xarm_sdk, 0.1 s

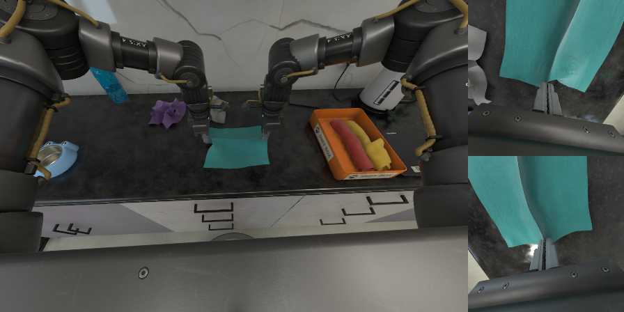R 524 -149 48, -2 0 -100, 100 -1 -2, 3. L 528 85 47, -2 0 -100, -100 0 2, 1. Base. Head -3 56. Camera 120 -4 521, 56 -3 -83, -5 -100 0
right.set_servo_cartesian([524.2, -149.2, 47.6, -178.7, 0.0, 89.6])
right.set_gripper_position(22)
left.set_servo_cartesian([527.5, 85.0, 47.1, 178.6, -0.1, -90.3])
left.set_gripper_position(11)
base.move(0.0, 0.0, 0.0)
head.move(-3.1, 56.1)

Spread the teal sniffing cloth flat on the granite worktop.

right.set_servo_cartesian([525.1, -149.2, 64.3, -177.8, 0.0, 89.5])
right.set_gripper_position(42)
left.set_servo_cartesian([526.1, 85.1, 63.4, 177.7, 0.0, -90.3])
left.set_gripper_position(0)
